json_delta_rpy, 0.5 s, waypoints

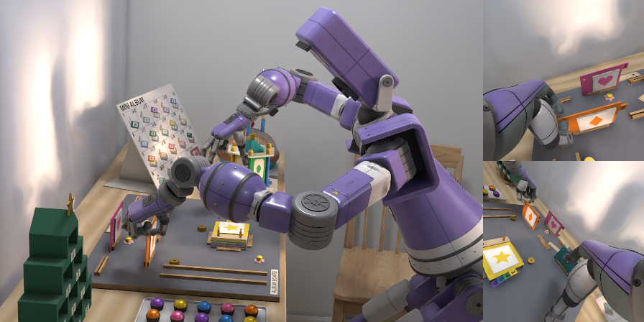R 481 -104 172, 0 0 -100, 91 42 0, 96, tips 15 -12 123, 23 103 125, 6 106 126, -10 40 66. L 634 263 91, 0 -31 -95, -99 -14 4, 8, tips 17 -30 107, 18 -63 108, 7 -44 74, -10 -40 66. Base. Camera 365 1854 763, 4 -96 -28, -100 -5 6

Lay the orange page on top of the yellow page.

{"right": {"position": {"x": 0.0, "y": -0.1, "z": 0.0}, "thumb": {"thumb_x": 0.1, "thumb_y": 0.0, "thumb_z": 0.1}, "index": {"index_x": 0.1, "index_y": 2.1, "index_z": -0.8}, "middle": {"middle_x": 0.0, "middle_y": 0.2, "middle_z": 0.0}, "ring": {"ring_x": -0.1, "ring_y": 0.5, "ring_z": -0.3}}, "left": {"position": {"x": 0.0, "y": -0.1, "z": -6.0}, "grip": 0.05, "thumb": {"thumb_x": -0.1, "thumb_y": -2.9, "thumb_z": -0.5}, "index": {"index_x": 0.2, "index_y": 2.4, "index_z": 0.1}, "middle": {"middle_x": 0.0, "middle_y": -0.1, "middle_z": -0.3}, "ring": {"ring_x": 0.0, "ring_y": -1.0, "ring_z": 0.0}}, "base": {"forward": -0.1, "left": 0.0, "turn_left": 0.0}}
